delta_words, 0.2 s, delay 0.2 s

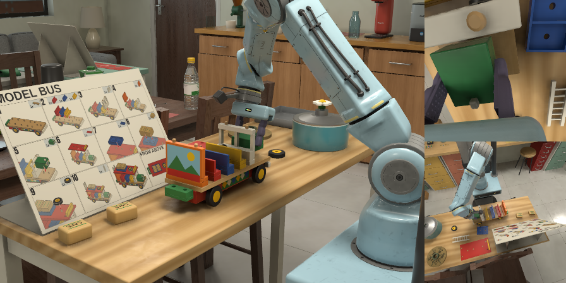R 68 382 1353, -20 94 -26, -80 0 60, 53. Camera 485, 0 28 96, 100 0 0

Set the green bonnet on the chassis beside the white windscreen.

R left 3 down 9 near 2 tipaway 0 close 9
